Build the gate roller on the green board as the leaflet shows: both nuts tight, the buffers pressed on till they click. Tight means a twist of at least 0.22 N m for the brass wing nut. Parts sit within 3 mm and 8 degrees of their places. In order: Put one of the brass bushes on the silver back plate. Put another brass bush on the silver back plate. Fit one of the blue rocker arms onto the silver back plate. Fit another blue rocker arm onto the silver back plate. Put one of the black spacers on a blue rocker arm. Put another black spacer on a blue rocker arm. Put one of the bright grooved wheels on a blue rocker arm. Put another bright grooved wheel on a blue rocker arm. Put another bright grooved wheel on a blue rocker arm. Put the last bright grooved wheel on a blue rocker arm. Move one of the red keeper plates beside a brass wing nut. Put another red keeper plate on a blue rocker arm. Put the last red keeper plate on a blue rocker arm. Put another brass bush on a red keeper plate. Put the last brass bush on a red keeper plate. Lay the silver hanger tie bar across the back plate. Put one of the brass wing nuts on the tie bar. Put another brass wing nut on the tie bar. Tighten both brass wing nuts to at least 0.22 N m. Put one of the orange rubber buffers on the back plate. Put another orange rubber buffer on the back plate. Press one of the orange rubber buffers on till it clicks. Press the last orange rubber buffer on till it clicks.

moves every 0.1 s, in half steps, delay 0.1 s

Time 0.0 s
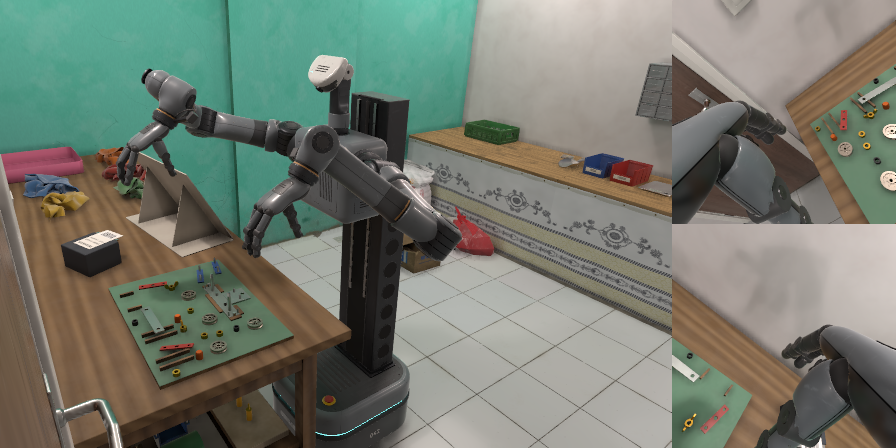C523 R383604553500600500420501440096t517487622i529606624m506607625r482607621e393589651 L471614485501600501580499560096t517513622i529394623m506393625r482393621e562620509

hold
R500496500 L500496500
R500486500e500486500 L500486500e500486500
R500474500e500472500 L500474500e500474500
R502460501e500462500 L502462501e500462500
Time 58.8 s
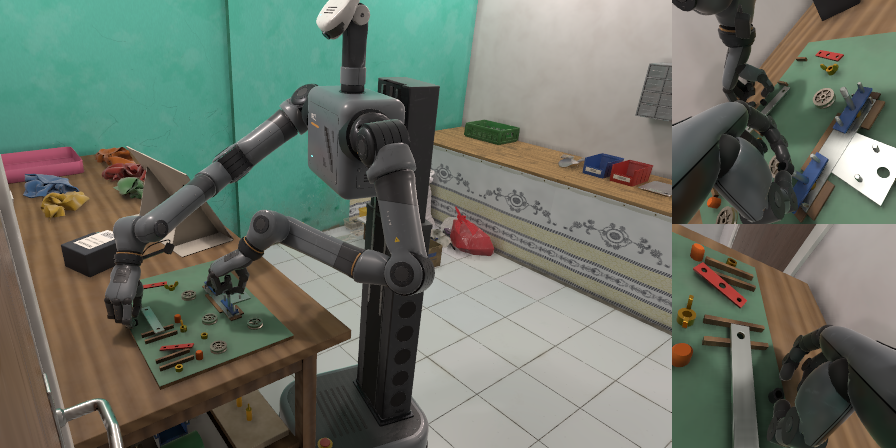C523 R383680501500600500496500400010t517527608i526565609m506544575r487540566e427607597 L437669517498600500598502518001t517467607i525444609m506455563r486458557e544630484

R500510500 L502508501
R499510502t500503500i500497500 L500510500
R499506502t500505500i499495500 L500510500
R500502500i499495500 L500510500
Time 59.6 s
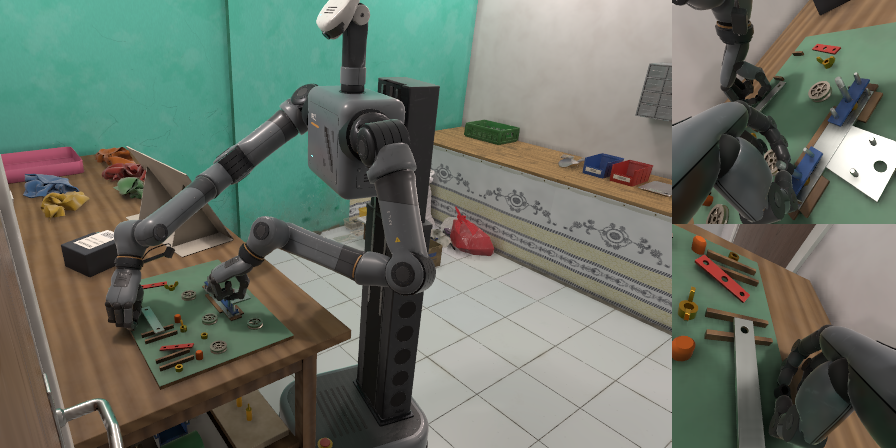C523 R382682501500600500496500400002t517531608i525557610m506544575r487540566e428608595 L437673517498600500598502518001t517467607i525444609m506455563r486458557e544631485

Rt501504497i500497496m500500497r500500497 L500510500
Rt502507496i500495495 L500512500
Rt501506497m500500497r500500497 L500512500
Rt501507498i500493497m500500497r500500497 L500510500
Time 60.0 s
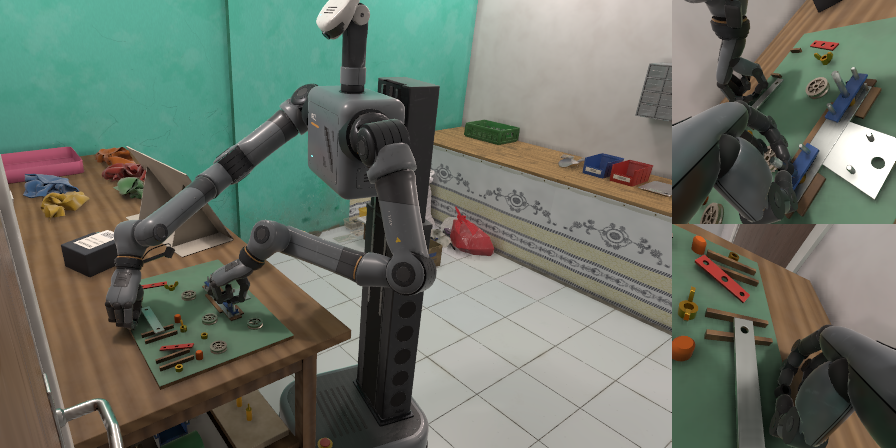C523 R382682501500600500496500400001t517532607i525556608m506544572r487540564e428608595 L438676517498600500598502518001t517467607i525444609m506455563r486458557e545631485

Rm500500497r500500497 L500510500
Rm500500497r500500497 L500510500
Rm500500497r500500497 L500506500
L500502500
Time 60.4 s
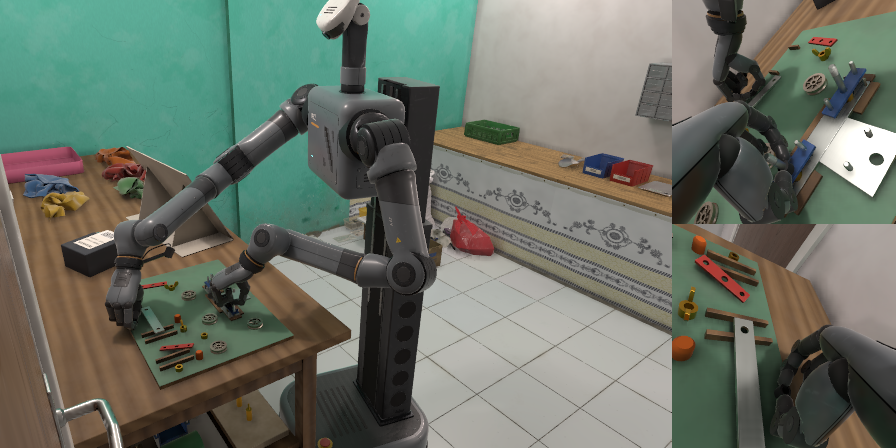C523 R382682501500600500496500400001t517532607i525556609m506544569r487540560e428608595 L438678517498600500598502518001t517467607i525444609m506455563r486458557e545631486

Rm500500497r500501498
hold
hold
R509482510500502500500m500501498r500501499 L500502500t501496499i500504498
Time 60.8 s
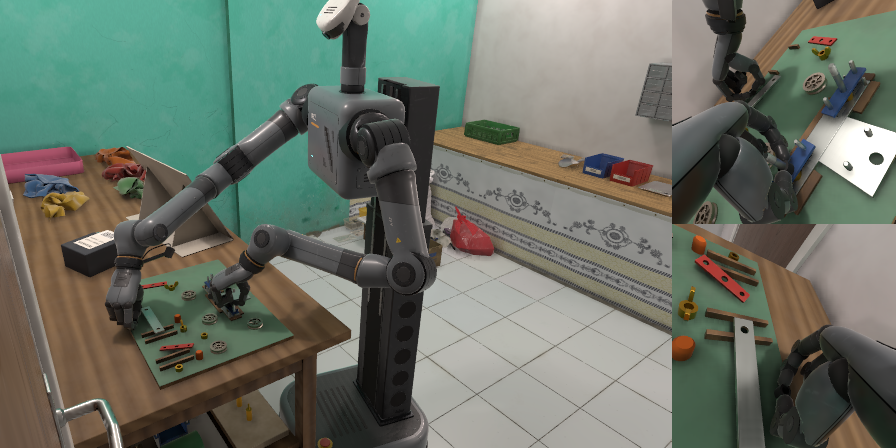C523 R382682501500600500496500400001t517532607i525556609m506544565r487541558e428608595 L438678517498600500598502518001t517467607i525444609m506455563r486458557e545631486

R523464523500508500500 Lt501500500i500501500
R544462545498516499500 Lt500501500i500499500
R562468564498522499500 L502496501
R574474576501526498500 L501478498i500499500
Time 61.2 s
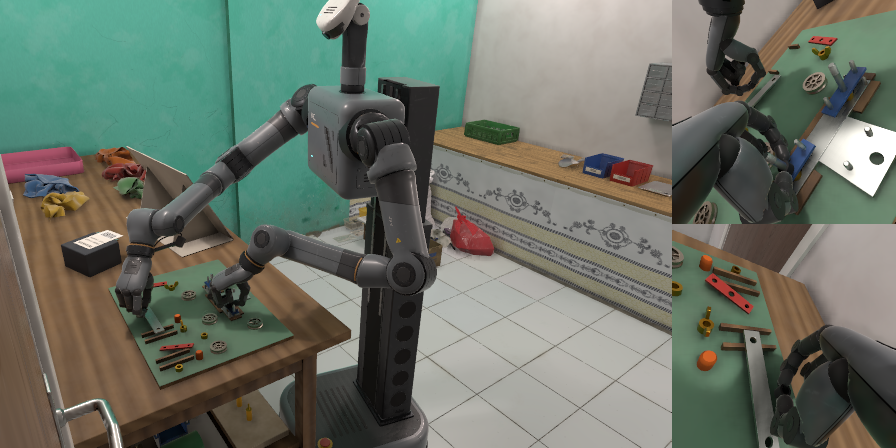C523 R389676508500600500488500401002t517532607i525556609m506545564r487542557e426611608 L438678517498600500598502518003t517469608i525443609m506455563r486458557e545631486

R578474576501528498500 L500458489t500501500i500499500e495490481
R578474576500528500500 L500458459500510500500t500507500i501491499m500501503r500501502
R578474577500528500500 L502472425499520497500t500514500i501484499m500501507r500501505
R578476577501526498500e550520585 L501494402499526497500t501515501i502483500m500502507r500502506
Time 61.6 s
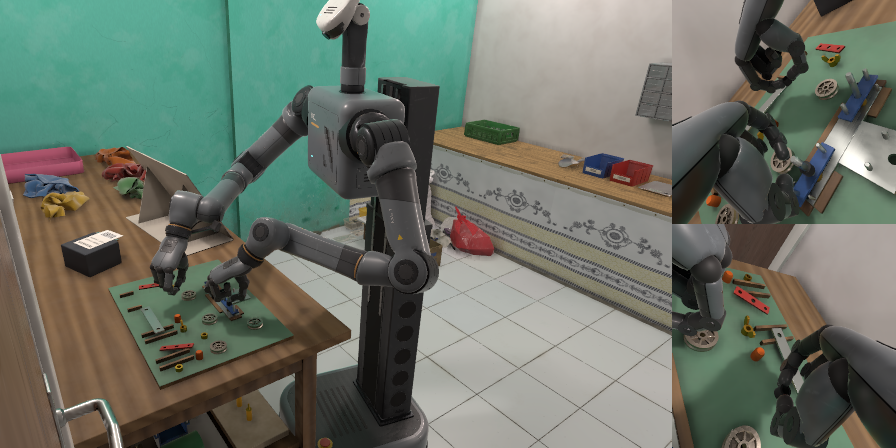C523 R405670524500600499468499405002t517532607i525556609m506545564r487542557e433620632 L438671511498600500599502513010t517473608i525437609m506456565r487458558e545628481

R575480574501526498500e552516577 L500510395501528498500t500509500m500500506r500501506
R561490561501522498500 L502518396501528498500t500503500m500499505r500501505
R544500545501514498500 L501520402501528498500i500499500
R523504523501508498500 L499522421501520498500
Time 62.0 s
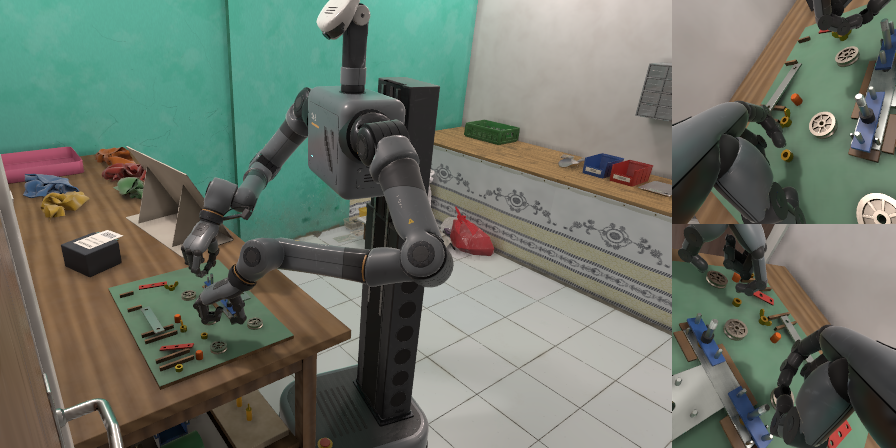C523 R419666539500600499452499412002t517532607i525556609m506545564r487542557e444624649 L439673489500600500600500492028t517484608i527423609m506456573r487460565e548613466

R508504508 L499522443500514500500m500500501
L499516471
hold
hold
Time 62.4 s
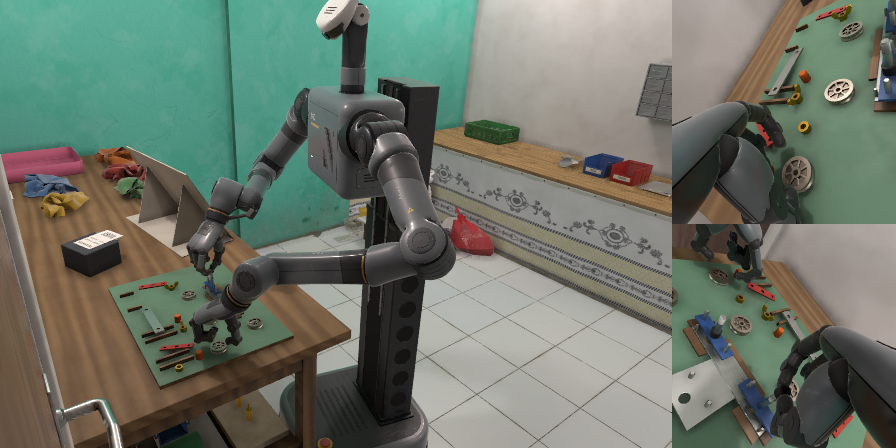C523 R420666541501600499450499413002t517532607i525556609m506545564r487542557e447625651 L439677479500600500599500483028t517484608i527423609m506456575r487460566e547605459

hold
hold
R500502500 L500504500
R500504500501498503500t501506498r500501499 L500508500
